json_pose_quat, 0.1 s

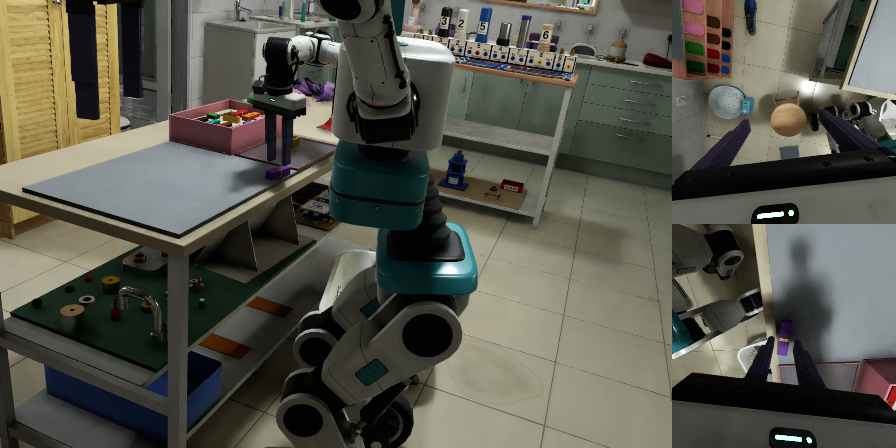R 285 -216 61, -5 -9 -99, 86 -51 0, 35. L 406 472 325, 0 0 -100, 0 -100 0, 128. Base. Camera 76 1239 508, 3 -92 -38, -99 -8 10
{"right": {"position": [0.285, -0.216, 0.061], "rotation": [0.026, 0.869, 0.493, -0.044], "gripper": 0.035}, "left": {"position": [0.406, 0.472, 0.325], "rotation": [0.000, -1.000, 0.000, 0.000], "gripper": 0.128}, "base": [0.000, 0.000, 0.000]}

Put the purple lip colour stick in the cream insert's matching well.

{"right": {"position": [0.285, -0.216, 0.056], "rotation": [0.026, 0.868, 0.493, -0.044]}, "left": {"position": [0.406, 0.472, 0.324]}}
